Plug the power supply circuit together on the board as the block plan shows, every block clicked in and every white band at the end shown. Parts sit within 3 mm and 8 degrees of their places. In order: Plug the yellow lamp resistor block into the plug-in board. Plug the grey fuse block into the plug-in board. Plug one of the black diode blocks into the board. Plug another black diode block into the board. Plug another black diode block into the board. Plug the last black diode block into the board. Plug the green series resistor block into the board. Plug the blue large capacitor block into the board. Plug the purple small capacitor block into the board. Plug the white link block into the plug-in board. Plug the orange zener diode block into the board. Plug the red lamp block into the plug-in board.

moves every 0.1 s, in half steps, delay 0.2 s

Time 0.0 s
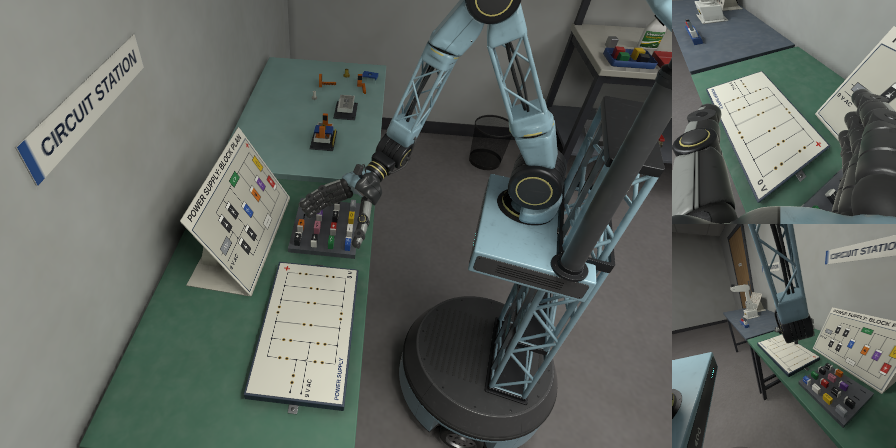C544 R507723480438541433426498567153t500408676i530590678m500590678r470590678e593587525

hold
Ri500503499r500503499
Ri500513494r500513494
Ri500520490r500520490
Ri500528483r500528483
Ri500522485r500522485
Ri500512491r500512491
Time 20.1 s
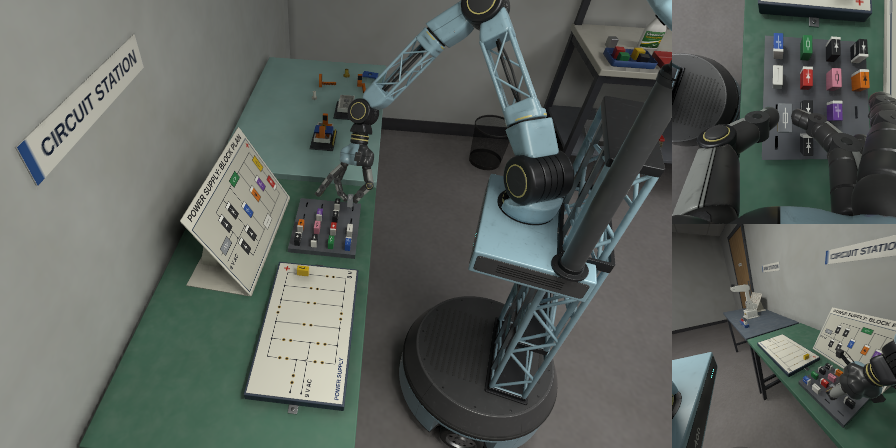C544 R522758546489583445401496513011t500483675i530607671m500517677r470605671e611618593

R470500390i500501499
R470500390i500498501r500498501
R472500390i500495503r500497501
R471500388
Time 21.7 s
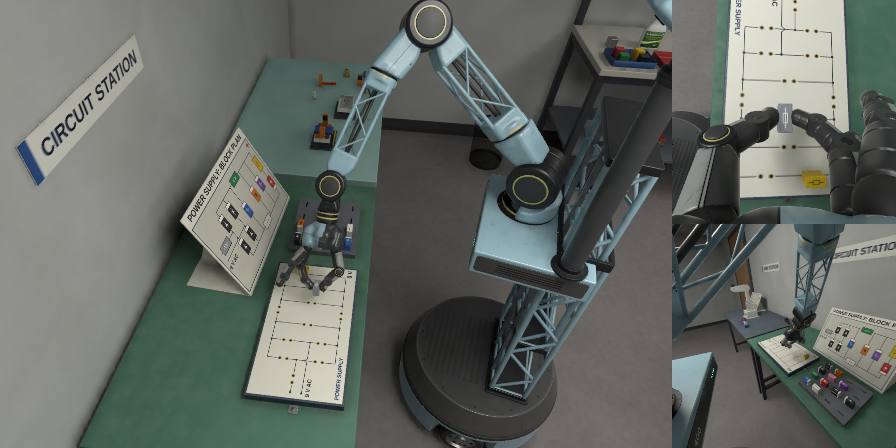C544 R497759453489583445401496514011t500483675i530599675m500517677r470595676e563616548

R472500390
R472502391
R473506393499502502500
R476506407
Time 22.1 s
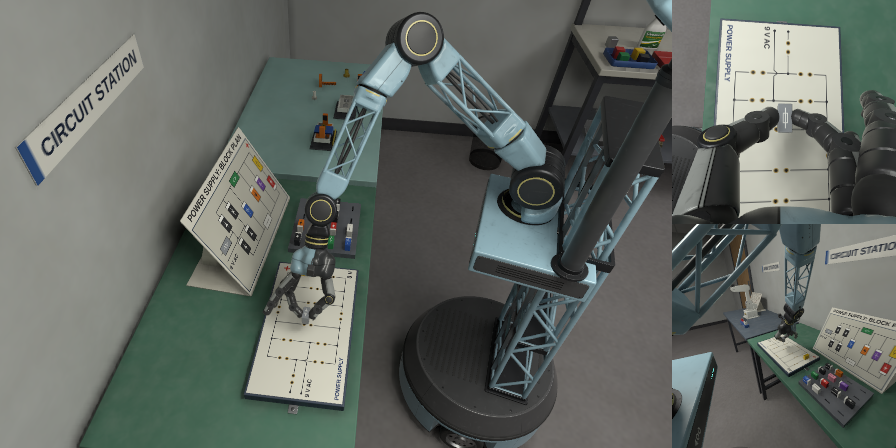C544 R491759430489583445401496514011t500483675i530599675m500517677r470595676e554618530

R481508430
R488506460
R496502484
R500498498
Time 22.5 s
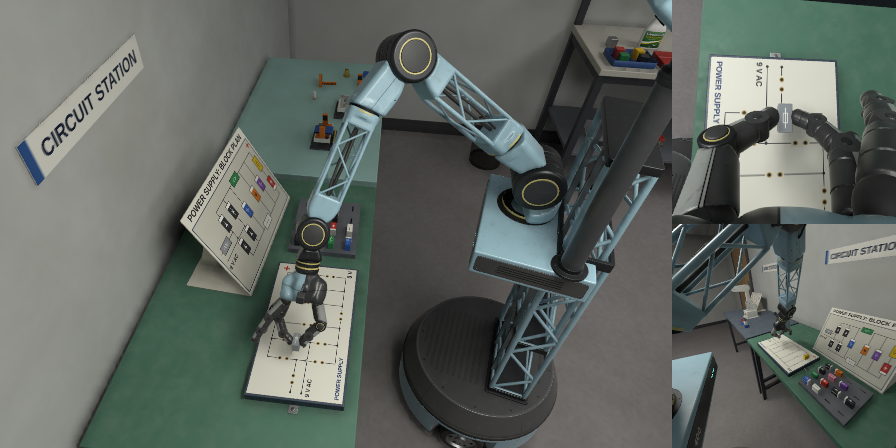C544 R487761412488582444401496514011t500483675i530599675m500517677r470595676e548621515

hold
hold
Rt500528486i500513492r500515492
Ri500518489r500518490
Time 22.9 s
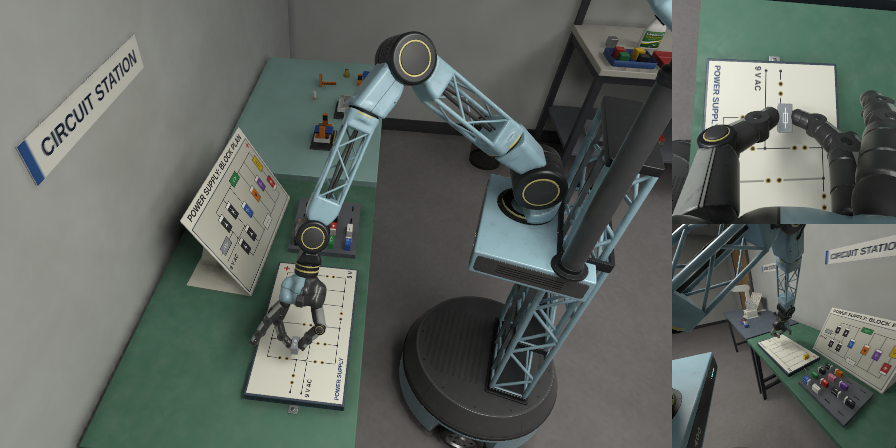C544 R486761411488582444401495515011t500483675i530599675m500517677r470595676e547622513

Ri500517488r500518489
Ri500514489r500517488
Ri500512490r500515489
Rr500511491
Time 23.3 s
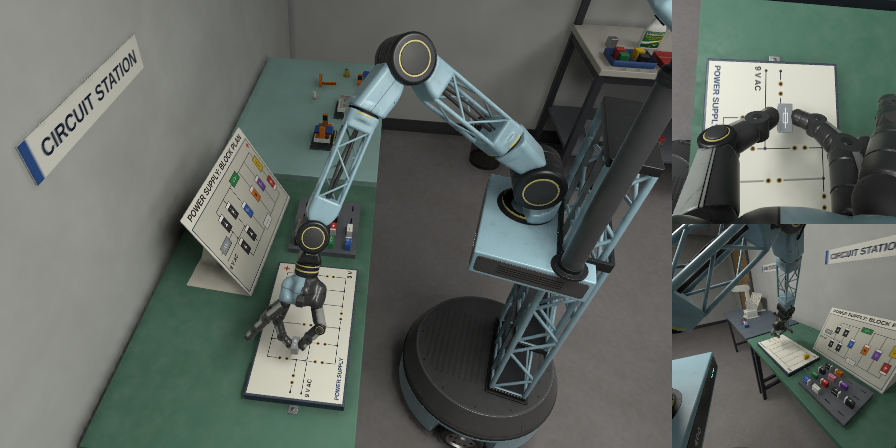C544 R486761411488582444401495515011t500483675i530616664m500517677r470613666e547622513

hold
hold
hold
R498502482
R497504462
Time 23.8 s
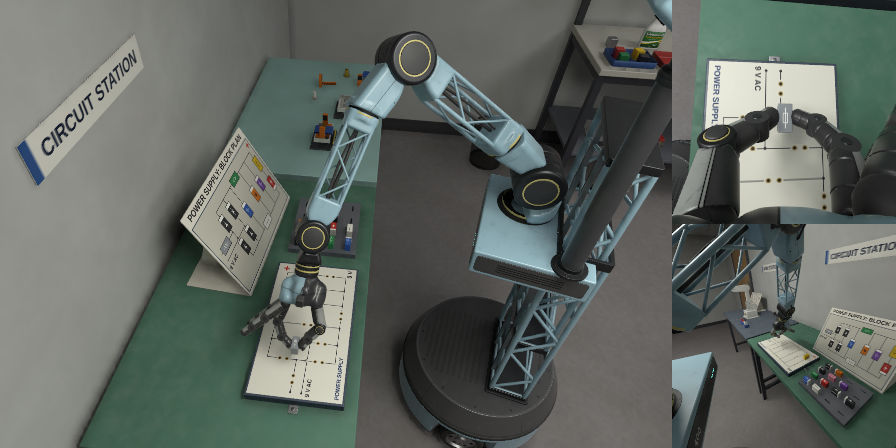C544 R486761411488582444401495515011t500483675i530626655m500517677r470625657e547622513

R497510445500498500500
R497514443
R495520452
R497524462
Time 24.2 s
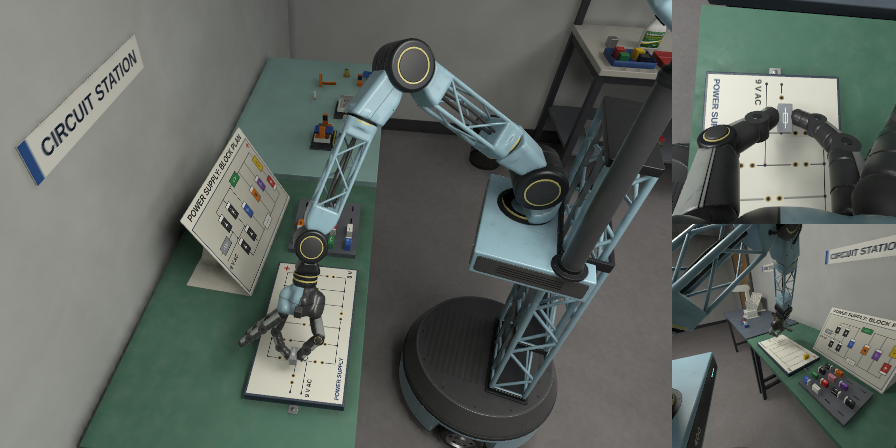C544 R486763403488582444401495514011t500483675i530626655m500517677r470625657e545623507

R499524480
R501524496
R500522500
R500522500
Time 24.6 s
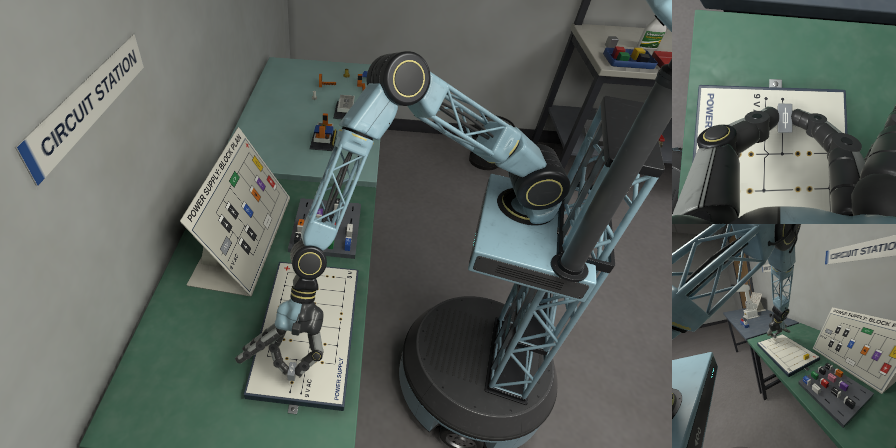C544 R485768396488582444401495514011t500483675i530626655m500517677r470625657e542627500

R500522500
R500522502
R502520500
R502518500
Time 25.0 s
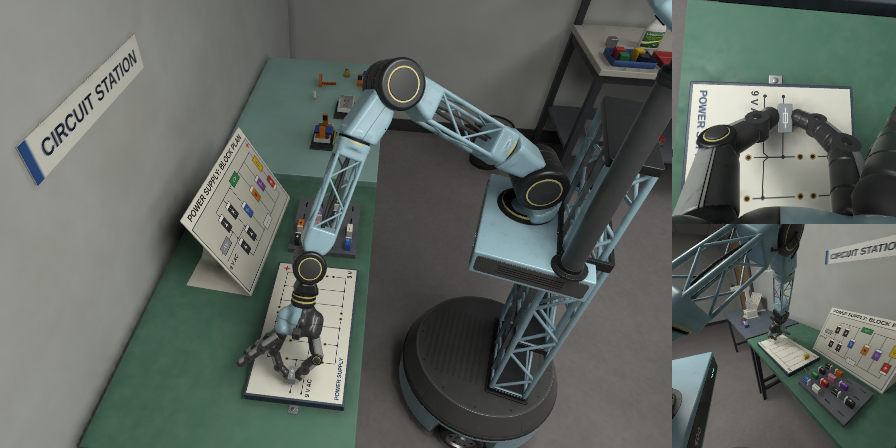C544 R485772396488582444401495514011t500483675i530626655m500517677r470625657e540631500

R502518500
R500516500
R502508500
R502504500
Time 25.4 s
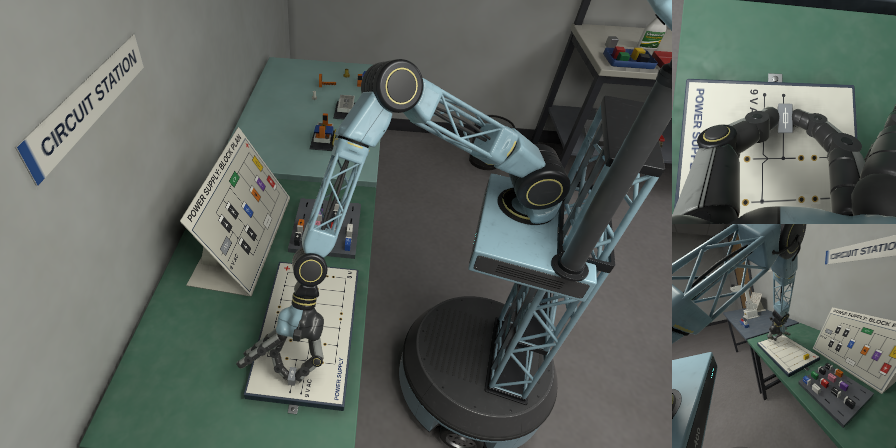C544 R485774396487582444401494514011t500483674i530626655m500517677r470625657e539633501

R502498500
R502494500
R502494500
hold
